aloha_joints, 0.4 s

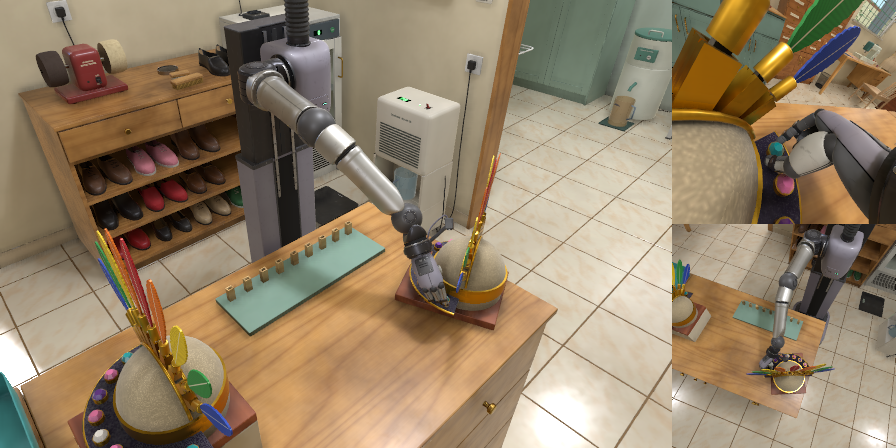R joints 90 11 31 43 86 24 -69, 725 -155 70, 29 31 -91, 73 -69 0, 10, tips 12 23 105, 13 55 106, 5 37 55, -8 35 49. Torso joints 769. Base. Camera 1130 -860 839, -60 55 -58, 68 73 -1
[1.571, 0.186, 0.537, 0.744, 1.509, 0.417, -1.197, 0.13, 0.012, 0.023, 0.105, 0.013, 0.055, 0.106, 0.005, 0.037, 0.055, -0.008, 0.035, 0.049, 0.769, 0.000, 0.000, 0.000]

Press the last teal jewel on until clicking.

[1.570, 0.186, 0.536, 0.744, 1.509, 0.417, -1.195, 0.21, 0.012, 0.019, 0.105, 0.013, 0.058, 0.106, 0.005, 0.037, 0.058, -0.008, 0.034, 0.052, 0.769, 0.000, 0.000, 0.000]
